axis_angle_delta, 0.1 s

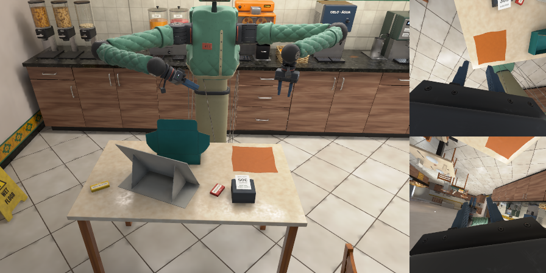R 776 -102 562, -7 86 -51, -83 -33 -44, 40. L 717 356 506, 0 0 -100, -43 -90 0, 40. Base. Camera 2132 -44 1136, -84 -1 -54, -1 100 1

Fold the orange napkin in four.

right position: -0.9 4.5 -2.6; rotation: 0.42 0.71 -0.56 26.0
left position: -1.2 0.1 -4.3; rotation: -0.02 0.01 -1.00 6.7
base: 0.0 0.0 0.0
